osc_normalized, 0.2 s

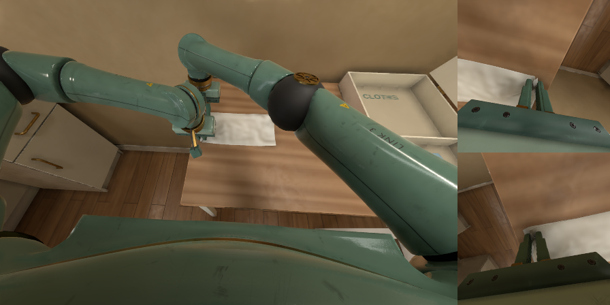R 544 111 15, -9 1 -100, 0 -100 -1, 11. L 444 112 15, 25 0 -97, 0 100 0, 10. Base. Head 3 64. Camera 167 3 459, 45 3 -90, 6 -100 0

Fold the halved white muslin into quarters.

[0.000, -0.010, 0.000, 0.001, -0.011, 0.000, 0.86, -0.006, -0.009, 0.000, -0.006, -0.010, -0.001, 0.87, 0.000, 0.000, 0.000, 0.000, 0.000]
